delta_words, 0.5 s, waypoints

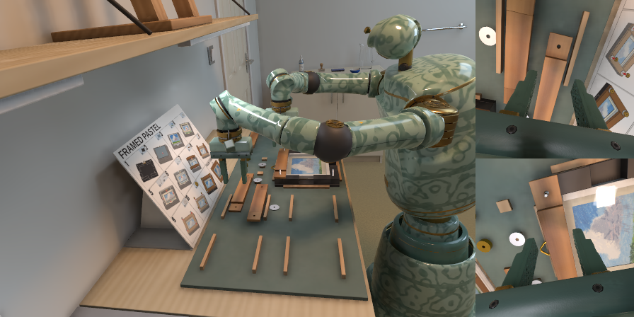R 114 437 1113, -1 100 -2, 98 1 -19, 45. L -51 439 871, 1 100 -1, -98 1 21, 44. Base. Camera 531, -4 40 92, 100 10 0

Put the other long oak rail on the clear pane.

R right 0 L right 6 down 55 away 20 tipaway 1 B500500500
